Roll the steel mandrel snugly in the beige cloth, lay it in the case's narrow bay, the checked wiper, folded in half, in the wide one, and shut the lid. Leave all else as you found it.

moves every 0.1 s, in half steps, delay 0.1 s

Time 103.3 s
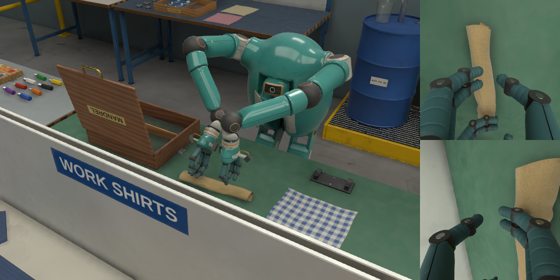C534 R482728541459569440537573558024t500481645i512520647m488523648e482639627 L514726527499600499445499417020t500519645i512482647m488482647e581660559

R511492514548500466500m500497499e486514507
R512496510550500465500i500499500e497530490
R512498507550500467500
R512506510549500467500
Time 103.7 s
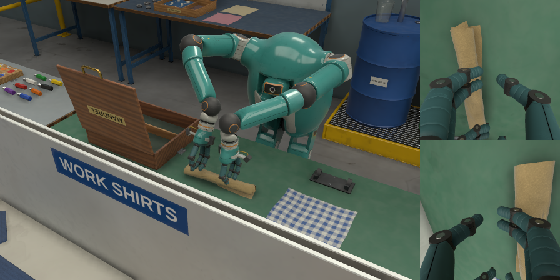C534 R485725544477592467551540576021t500481645i512519647m488519646e479640629 L514725527500600501445501417020t500519645i512482647m488482647e580660560

R510500506543500470500
R509502505534498474500
R505502502520498486500
hold
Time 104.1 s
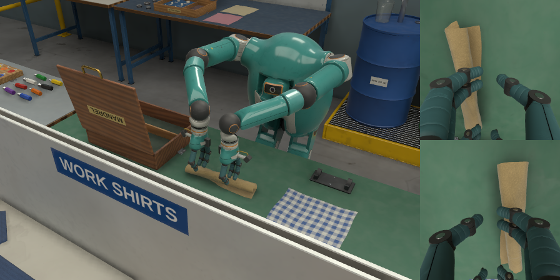C534 R488726546498600498555502584020t500481645i512518647m488518646e486652620 L514726527500600501445501417020t500519645i512482647m488482647e580661560

R498500501
R498502501
hold
R501500502495502503500 L502500504496500502500
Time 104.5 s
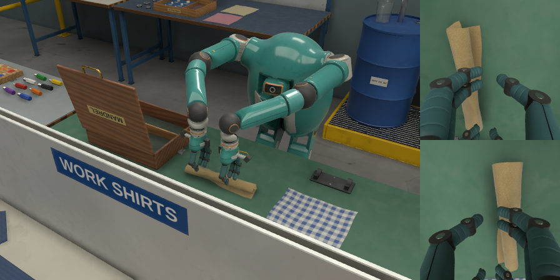C534 R488726546500600501554499584020t500481645i512518647m488518646e487654619 L514726527500600501445501417020t500519645i512482647m488482647e580661560

R504500509488502508500 L510500511487500506500
R508498516484500512500 L515496517483500511500
R511496523478500515500 L520496523478500515500
R513496527473500518500 L525498528473500518500
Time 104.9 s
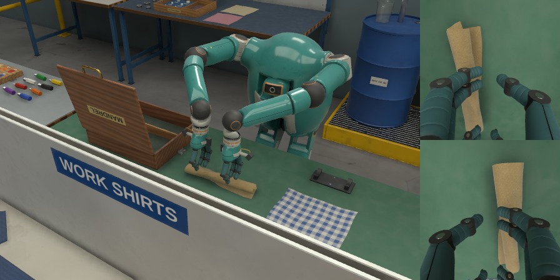C534 R489726548495600494555508583020t500481645i512518647m488518646e483648623 L515726528496600494445493417020t500519645i512482647m488482647e588656555

R514498529469500519500 L527498533469500519500
R516500528465500524500 L526500534467500523500
R514502524461500526500 L521504530466500526500
R512508516461500526500 L515508522464502526500
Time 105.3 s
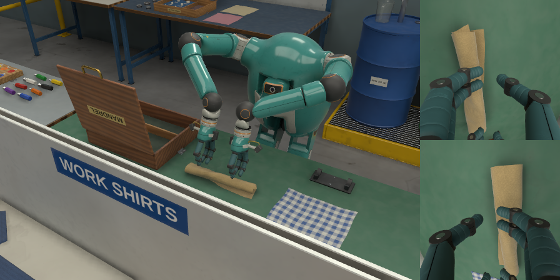C534 R491725553480594472552535578020t500481645i512518647m488518646e478636632 L520725534482594471448466422020t500519645i512482647m488482647e602648550

R506512508463500525500 L508512512463502525500
R504510503466500521500 L504512507467500523500e499510498
R503506501473500518500e502512490 L500508504473500518500e497510499
R502502499485500510500 L500502504485500510500e497508499
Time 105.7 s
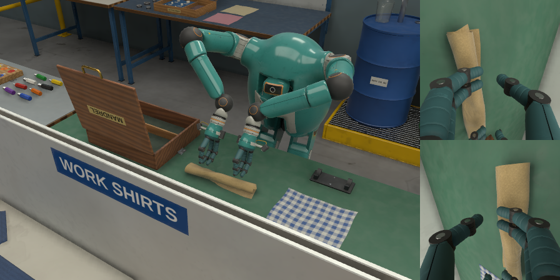C534 R492727556465578448543562565020t500481645i512518647m488518646e479633632 L522727537466578448456438435020t500519645i512482647m488482647e606647549

hold
R500502500 L500502500
hold
hold
